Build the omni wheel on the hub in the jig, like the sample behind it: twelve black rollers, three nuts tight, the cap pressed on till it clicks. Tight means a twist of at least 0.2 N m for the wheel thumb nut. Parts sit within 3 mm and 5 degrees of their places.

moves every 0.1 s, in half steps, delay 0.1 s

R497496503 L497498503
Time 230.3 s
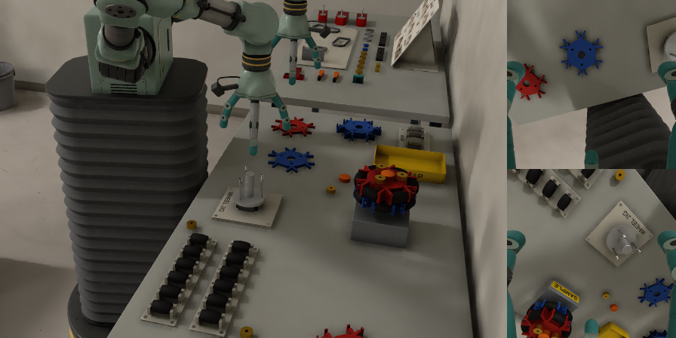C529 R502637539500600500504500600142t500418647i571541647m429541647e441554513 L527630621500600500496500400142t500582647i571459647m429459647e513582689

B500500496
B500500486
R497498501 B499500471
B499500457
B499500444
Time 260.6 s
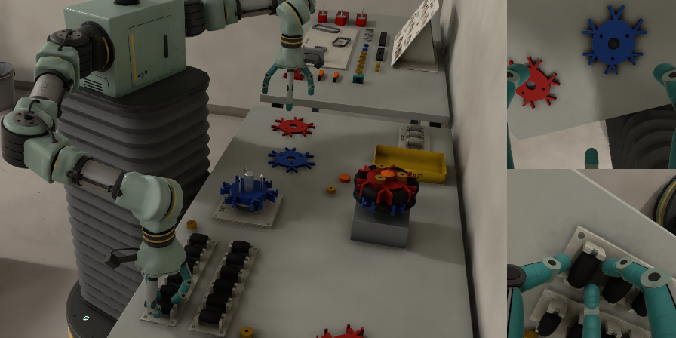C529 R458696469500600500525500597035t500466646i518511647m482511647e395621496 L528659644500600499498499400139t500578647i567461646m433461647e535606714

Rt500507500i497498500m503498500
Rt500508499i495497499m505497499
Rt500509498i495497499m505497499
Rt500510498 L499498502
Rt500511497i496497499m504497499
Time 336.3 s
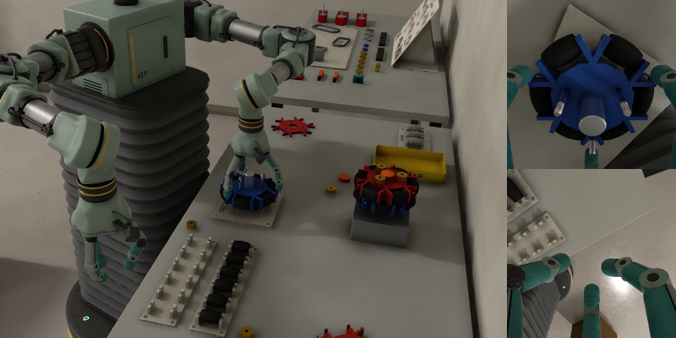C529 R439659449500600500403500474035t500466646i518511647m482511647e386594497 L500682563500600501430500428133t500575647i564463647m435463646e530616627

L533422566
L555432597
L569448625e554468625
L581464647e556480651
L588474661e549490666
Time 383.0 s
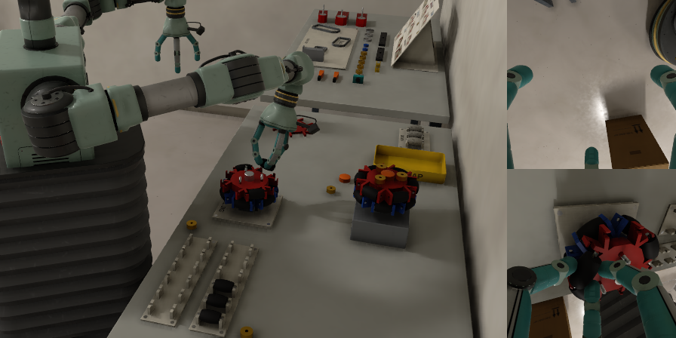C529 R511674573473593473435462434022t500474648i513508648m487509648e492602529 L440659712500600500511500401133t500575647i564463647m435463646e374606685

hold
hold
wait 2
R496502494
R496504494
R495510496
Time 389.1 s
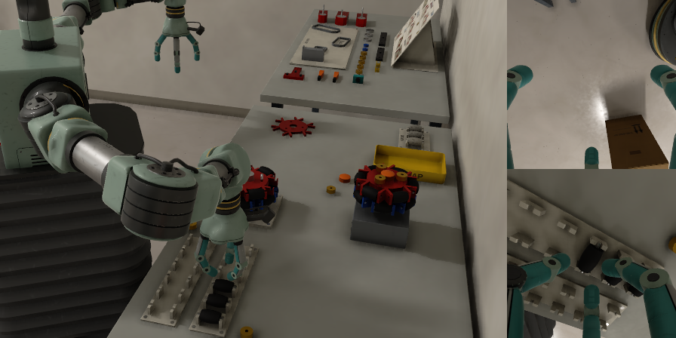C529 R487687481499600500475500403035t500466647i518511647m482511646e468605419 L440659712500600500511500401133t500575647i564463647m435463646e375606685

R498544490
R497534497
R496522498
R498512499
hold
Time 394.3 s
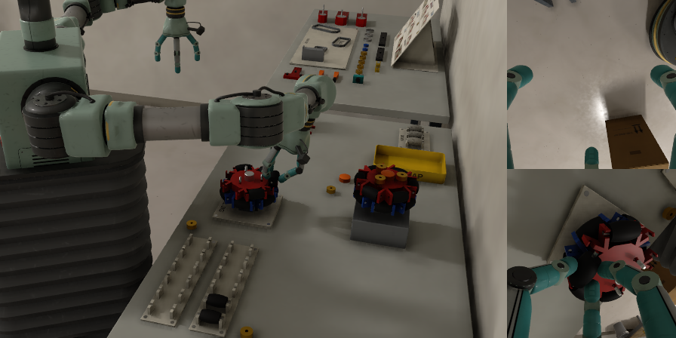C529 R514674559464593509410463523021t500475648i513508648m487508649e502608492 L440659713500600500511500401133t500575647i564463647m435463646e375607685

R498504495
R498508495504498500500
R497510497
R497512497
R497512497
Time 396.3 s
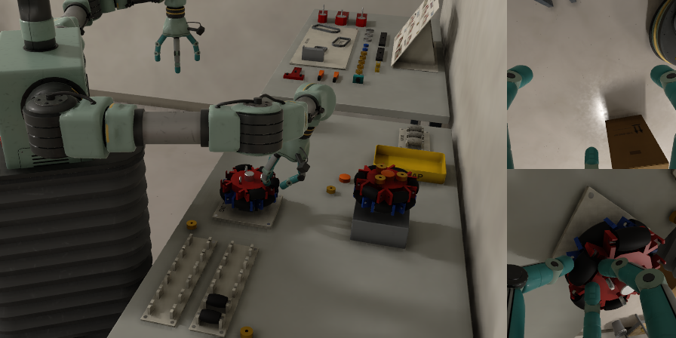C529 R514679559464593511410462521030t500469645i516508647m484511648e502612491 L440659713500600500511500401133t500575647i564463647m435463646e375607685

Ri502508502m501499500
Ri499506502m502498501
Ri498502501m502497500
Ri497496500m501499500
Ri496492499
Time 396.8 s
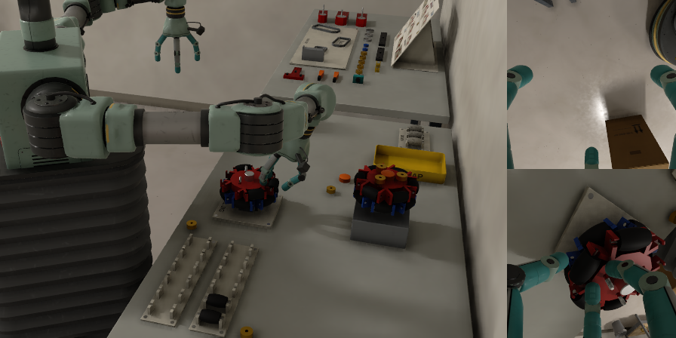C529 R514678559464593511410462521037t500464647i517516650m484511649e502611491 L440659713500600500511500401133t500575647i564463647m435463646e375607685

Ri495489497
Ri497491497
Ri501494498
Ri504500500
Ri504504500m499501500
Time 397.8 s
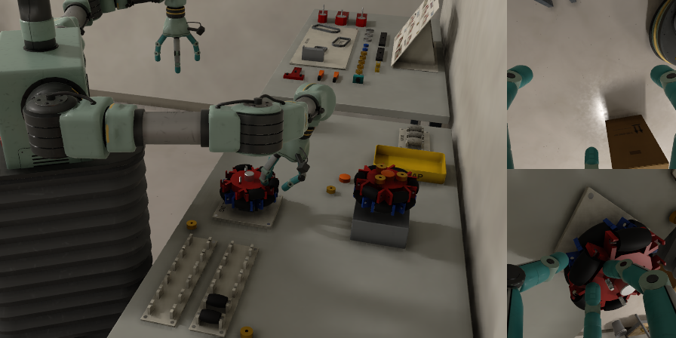C529 R514679559464593511410462521036t500464647i517513648m484512649e502612491 L440659713500600500511500401133t500575647i564463647m435463646e375607685

R501468487501496498500i500498500m500499500
R495462470504488495500t500501500i500498499m500499499
R488458447506478490500t500502499i502500499m498500499
R477464416510464487500i502500499m498500499
R465474388514448482500m499500499
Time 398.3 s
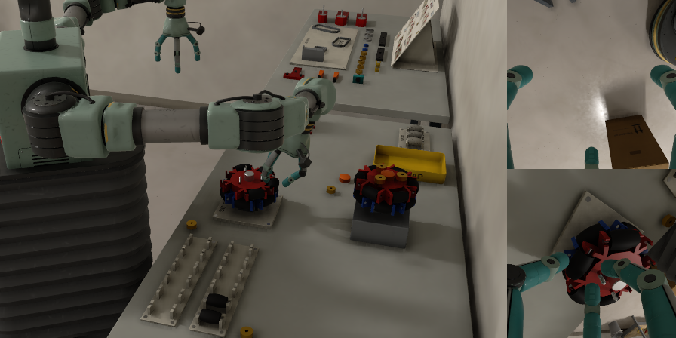C529 R514674556465593511408464517035t500465647i517511648m482511649e502608487 L440659713500600500511500401133t500575647i564463647m435463646e375607685

R453490359516436478500i501499499m500499499
R444506340517424475500m501499499
R436516328515418474500
R431524323515414474500m500500499
R430528321513412475500
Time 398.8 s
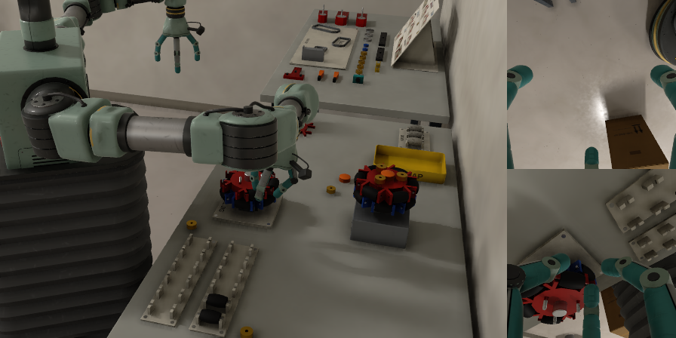C529 R507672531475597508405478476035t500466646i518510647m482510647e497604461 L440659713500600500511500401133t500575647i564463647m435463646e375607685

R430528321510412476500
R430530321506410476500
R430530321504410476500
R431532328501414477500
R437534341500420480500
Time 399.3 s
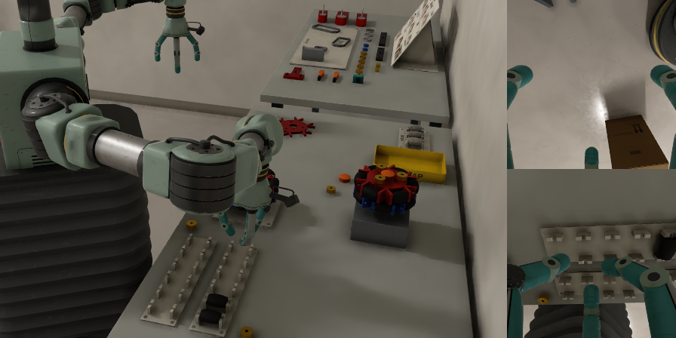C529 R495678497488599504432495427035t500466646i518510647m482510646e479604430 L440659713500600500511500401133t500575647i564463647m435463646e375607685

R444538364498430484500
R457544391497444488500
R468548421498458490500e425522456
R480552450498474495500
R488550471
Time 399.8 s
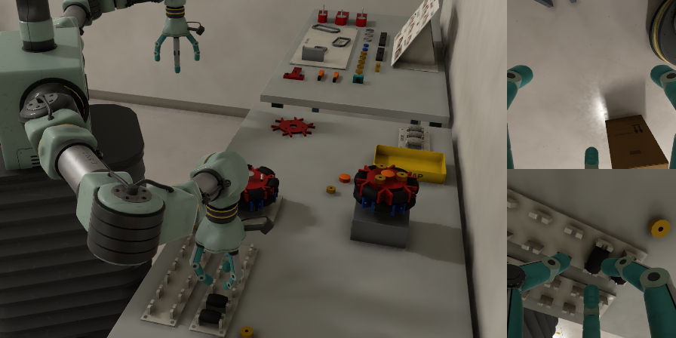C529 R486686472498600501469500405035t500466646i518510647m482510646e456610411 L439659712500600500511500401133t500575647i564463647m435463646e375607685

R493548486
R496538494
R497528497
R498516499
R498508499e503508503
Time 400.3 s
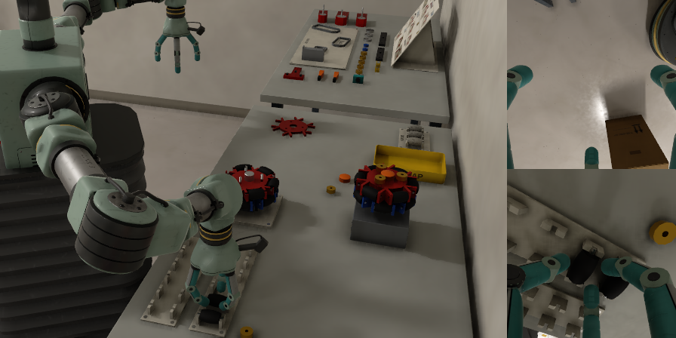C529 R484695469499600500475500403035t500466646i518510647m482510646e455611410 L440659712500600500511500401133t500575647i564463647m435463646e375606685

hold
hold
hold
hold
hold
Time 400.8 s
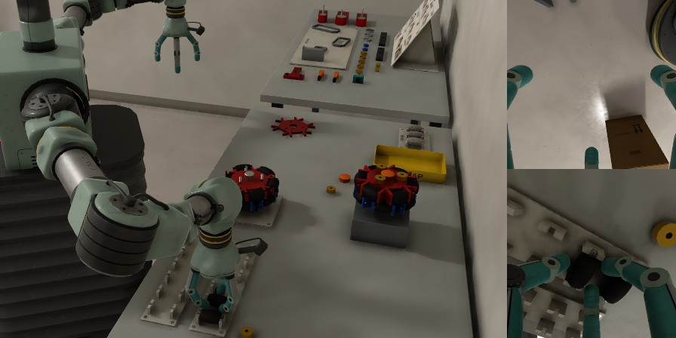C529 R484696469499600500475500403035t500466646i518510647m482510646e455613410 L440659712500600500511500401133t500575647i564463647m435463646e375607685

Rt500506501i496498501m504498501
hold
Rt500507501
Rt500508499i495497499m504497500
Rt500509499i495497499m505497499
Rt500511498i494497499m505497499
Rt500512496i494496498m506496498
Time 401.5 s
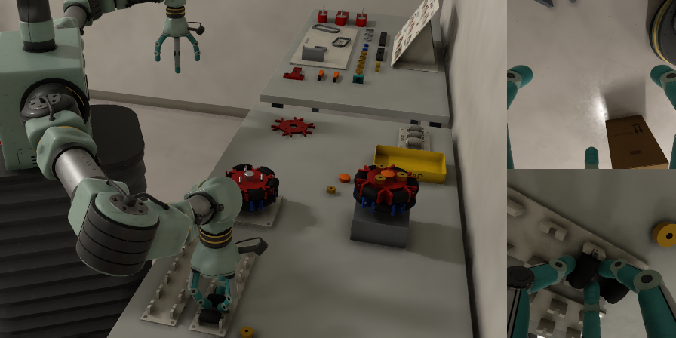C529 R484696469499600500475500403024t500472648i514508648m486508648e455613410 L440659713500600500511500401133t500575647i564463647m435463646e375607685

Rt500514495i493495497m506495498
Rt500514494i493494496m507494496
Rt500515494m507493496
Ri493493496m506492496
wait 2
R497498497
R499494497
R499486497
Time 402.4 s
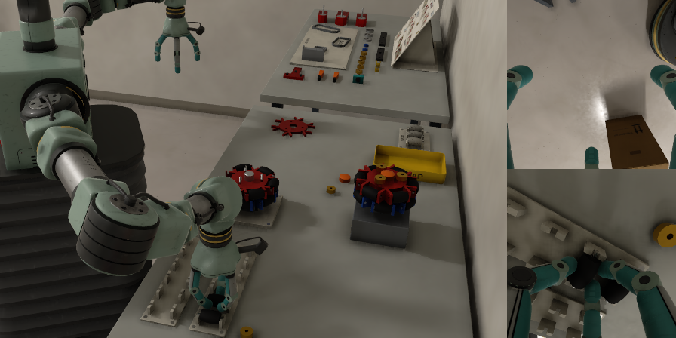C529 R484696469500600500475500403022t500474648i513508648m487509648e455613410 L440659713500600500511500401133t500575647i564463647m435463646e375607685

R497474501
R498458514499506497500
R496444535500514496500
R495438568499530493500
R493436599498544490500
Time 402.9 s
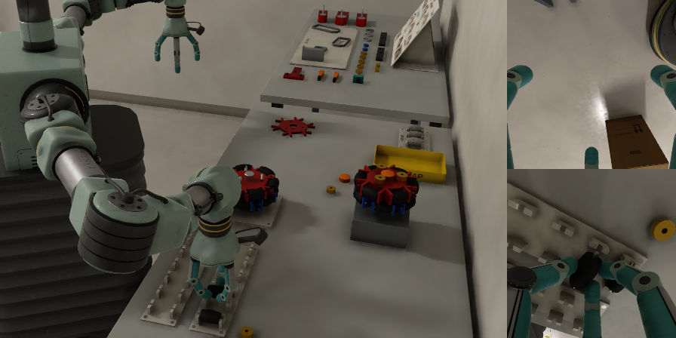C529 R484690472501600500471500404022t500475647i513509648m487509648e455611410 L440658712500600500511500401133t500575647i564463647m435463646e375607685

R492440633498560490500
R490448658498572490500
R486454677500580489500
R483458684502586486500
R482458688505586478500
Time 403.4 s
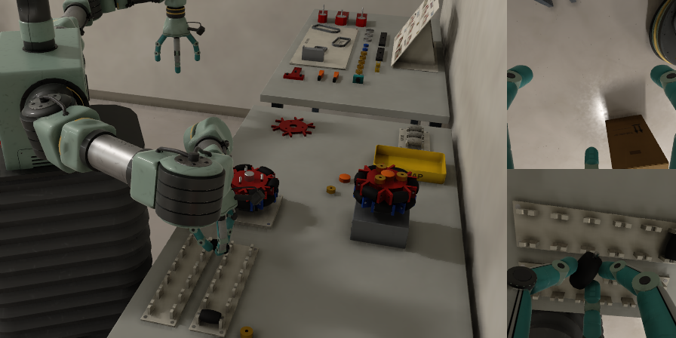C529 R483680498507600496436501423022t500475647i512509648m487509648e477606428 L440659713500600500511500401133t500575647i564463647m435463646e375607685

R482460688510586472500
R481460689513586469500
R481464689514586471500
R483470690518586473500
R484478687519584475500
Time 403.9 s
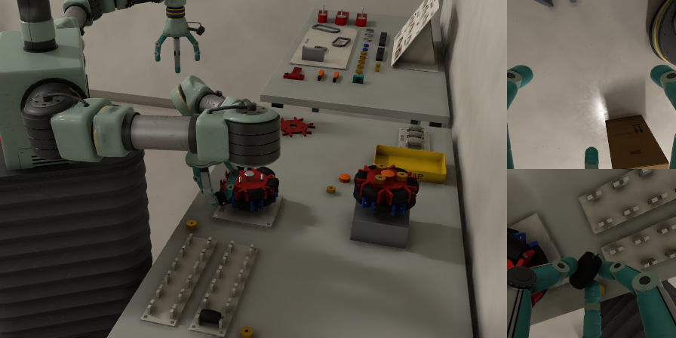C529 R481672533521597494407518469022t500475647i512509648m487509648e499605470 L440659713500600500511500401133t500575647i564463647m435463646e375607685

R488492673518578477500
R493502651517568479500
R501514616516554483500
R507522581512540488500
R511524546508524492500
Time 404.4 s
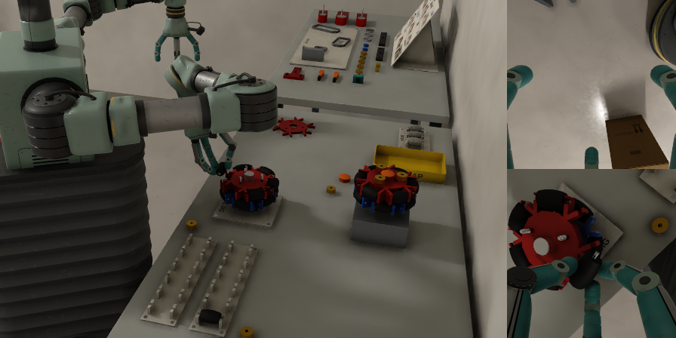C529 R480672563531595491407532515022t500475647i512509648m487509648e500608508 L440659713500600500511500401133t500575647i564463647m435463646e375607685

R513520521
R508512506e500506504
R504506500503502499500e500498500
R501500498503500499500e500496500
hold
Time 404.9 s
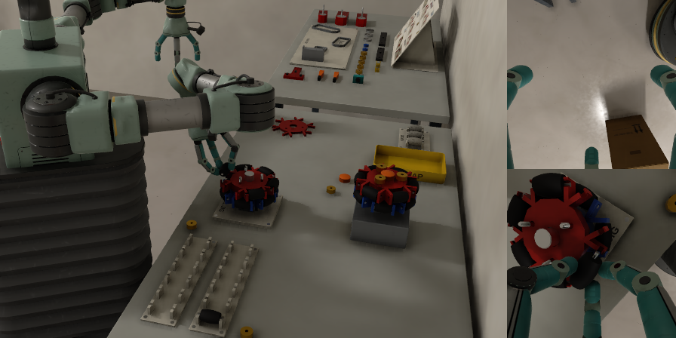C529 R482675567533594491409534524022t500475647i512509648m487509648e499610513 L440658713500600500511500401133t500575647i564463647m435463646e375606685

R499498497
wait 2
R499500497
R497500497500498500500
R497504497
R497508497501496498500
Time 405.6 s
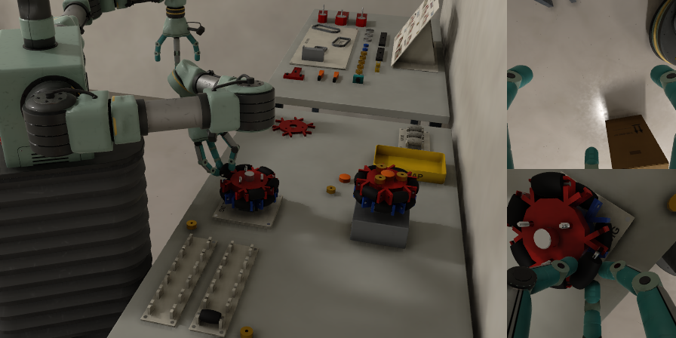C529 R482676567533594492409534523022t500475647i512509648m487509648e499610513 L440659713500600500511500401133t500575647i564463647m435463646e375606685

R497510497
R499512497
R499512497
R499514497
R497512497
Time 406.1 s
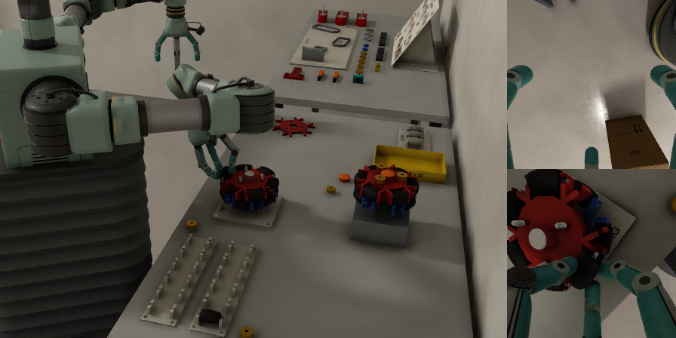C529 R482678567534594492409535522022t500475647i512509648m487509648e499611513 L440659713500600500511500401133t500575647i564463647m435463646e375606685

R497510497e501500503
hold
hold
hold
hold
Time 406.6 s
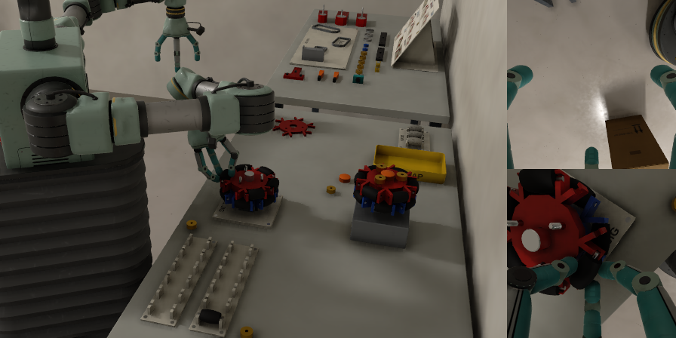C529 R482680567534594492409535522022t500475647i512509648m487509648e499612513 L440659713500600500511500401133t500575647i564463647m435463646e375607685

hold
Rt500495499i504502500m496502500
Rt500496498
Rt500496498
Rt500494499i504502500m497502500
Rt500493501i502500499m498500499
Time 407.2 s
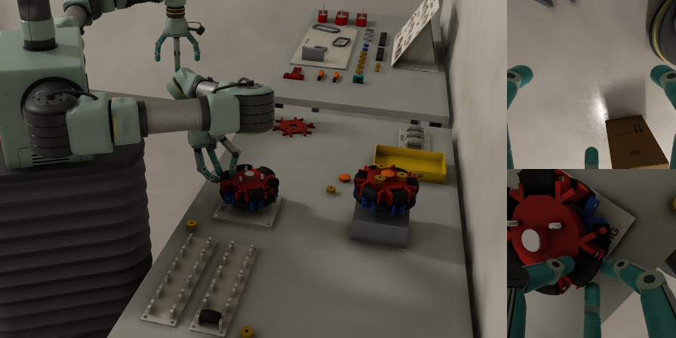C529 R482680567534594492409535522030t500471646i516511648m483511648e499612513 L440659713500600500511500401133t500575647i564463647m435463646e375607685

Rt500496501m499500499
hold
Rm500500499
Rt500501500
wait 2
R499492497
R496484498
R494472493499498502500
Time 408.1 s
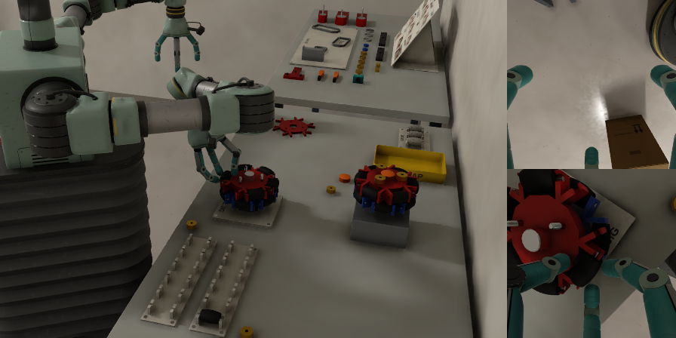C529 R482680567534594492409535522034t500466646i517511647m482511647e499612513 L440659713500600500511500401133t500575647i564463647m435463646e375607685

R491460485499494502500i501499499
R490454463496486505500
R490452437492476508500
R494462402491462511500
R496476370487450516500
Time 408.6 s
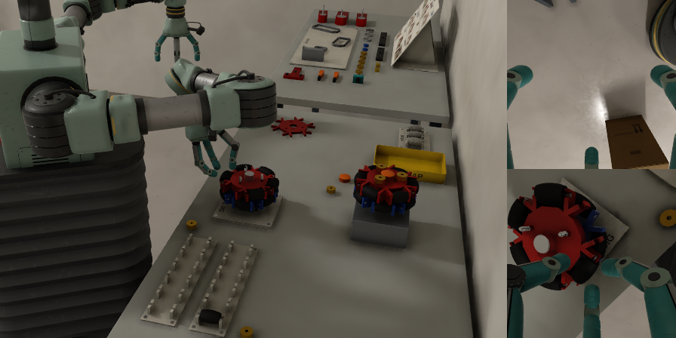C529 R481673562532594493407533514034t500466646i518510646m482511647e499607509 L440659713500600500511500401133t500575647i564463647m435463646e375607685

R500492341485440520500
R501508322484432522500
R501516312482428527500
R501522307482426532500
R499522306484424537500
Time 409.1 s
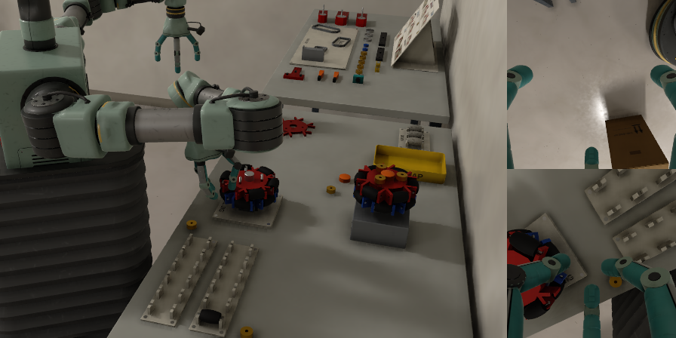C529 R481673532522597494406519473034t500466646i518510646m482511647e501603478 L440659712500600500511500401133t500575647i564463647m435463646e375607685

R499524306491424537500
R499524306498422532500
R499526306504422526500
R499526306506422516500
R498526308506422507500
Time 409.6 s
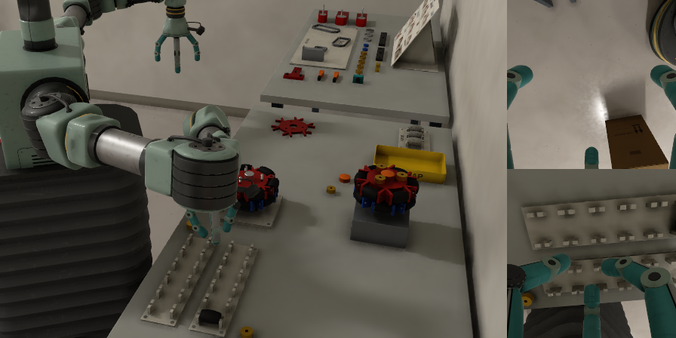C529 R481678496503600496428499430034t500466646i518510646m482511647e482604434 L440659713500600500511500401133t500575647i564463647m435463646e375607685

R498528319504426502500
R498532334503432499500
R497538362499442502500
R498544391498454504500
R499550426498468504500
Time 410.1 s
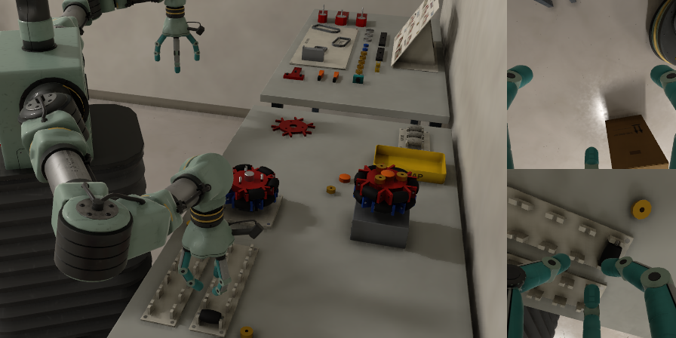C529 R482684465501600500465501406034t500466646i518510646m482511647e448612406 L439658712500600500511500401133t500575647i564463647m435463646e375607685

R499552456
R499550478
R498544490500496500500
R497534497
R497524497
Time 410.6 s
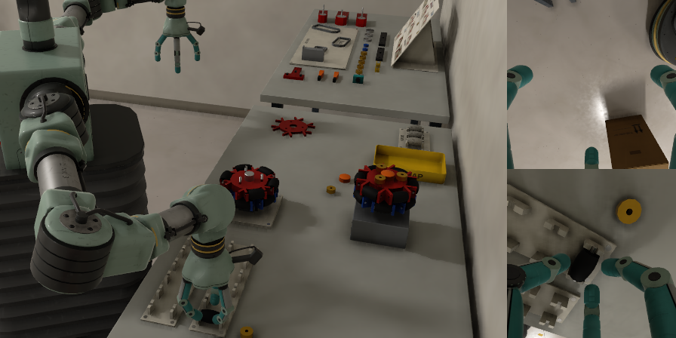C529 R482693458500600500475500403034t500466646i518510646m482511647e441615404 L440659712500600500511500401133t500575647i564463647m435463646e375606685

hold
hold
R498500499
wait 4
R499498502
hold
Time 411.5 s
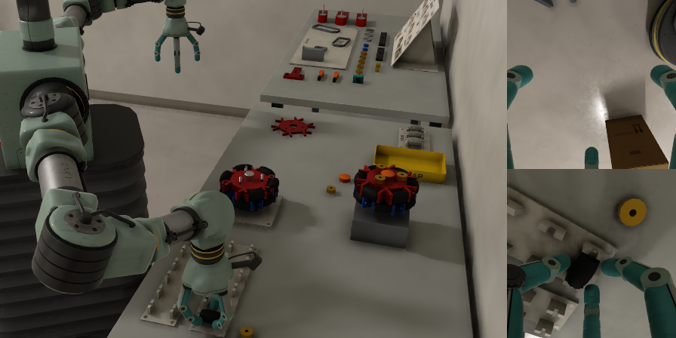C529 R481696458500600500476500403034t500466646i518510646m482511647e442615404 L440659712500600500511500401133t500575647i564463647m435463646e375606685

hold
hold
hold
Rt500506501i496498501m503498501
hold
Rt500507500m503498500
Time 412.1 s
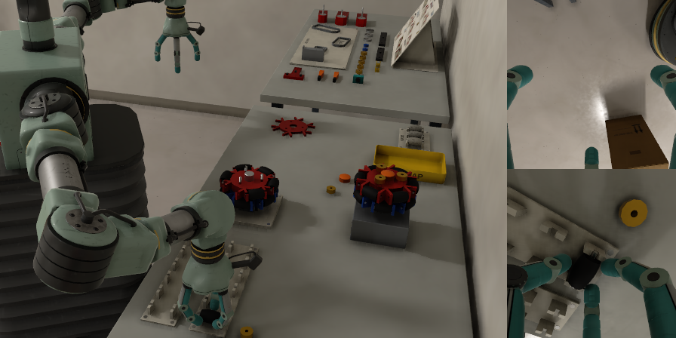C529 R482696458500600500476500403031t500469647i517510647m483510647e442615404 L440659712500600500511500401133t500575647i564463647m435463646e375606685

Rt500507500i496498500m504497500
Rt500509499i496498500m505497500
Rt500509498m504497500
Rt500512496i496496499m504496499
Rt500514495i495495499m505495498
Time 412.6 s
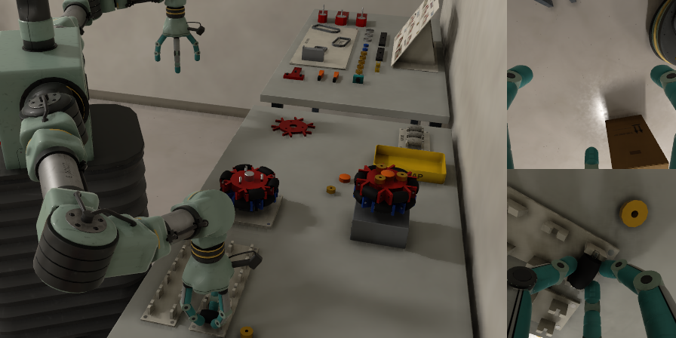C529 R482696458500600500476500403024t500474648i514509649m486509649e442615404 L440659713500600500511500401133t500575647i564463647m435463646e375606685

Rt500514494
Rt500514494i496495498m505494498
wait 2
R497498497
R497496497
R499486497
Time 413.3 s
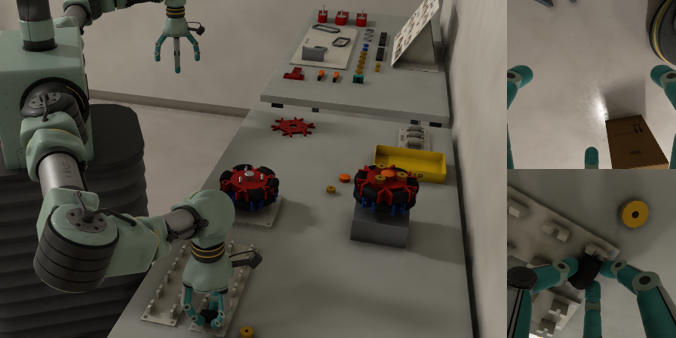C529 R482695458500600500476500403023t500476647i514510649m486510650e442615404 L440659713500600500511500401133t500575647i564463647m435463646e375606685

R497472501500498500500
R499456513501488498500
R499442532502472496500
R503438564505448493500
R505438596506422492500
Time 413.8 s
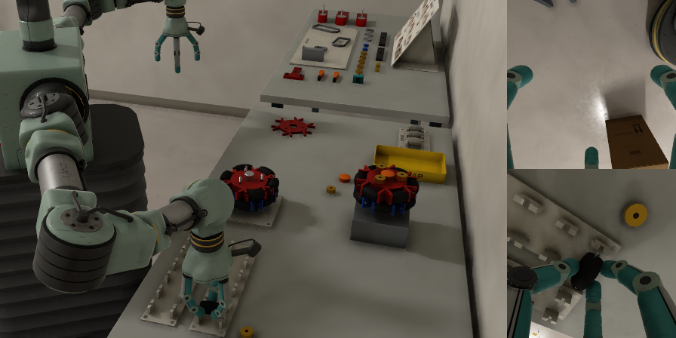C529 R482689461501600501483501402023t500477647i514511650m486511650e442614404 L440658712500600500511500401133t500575647i564463647m435463646e375606685

R507446627507396488500
R507452648508378486500e627456571
R507458664509364484500e640450589
R507460670507360483500e647444610
R506462672504356480500e644444626
